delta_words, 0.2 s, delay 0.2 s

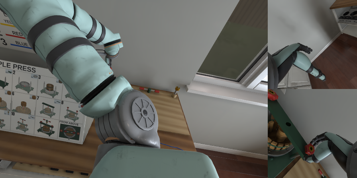R -89 335 579, 0 100 0, -15 0 99, 44, tips 13 11 104, 18 68 106, 3 67 105. L -350 271 -453, 0 100 0, 100 0 -9, 81, tips 13 10 103, 18 -89 104, 3 -89 105. Base. Head -85 38. Camera 1343, 10 62 78, 99 -17 0

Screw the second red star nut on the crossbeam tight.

R away 1 ccw 49 open 1t500499500i500500500 L up 1 away 1 tipaway 0 B500500500 E500500
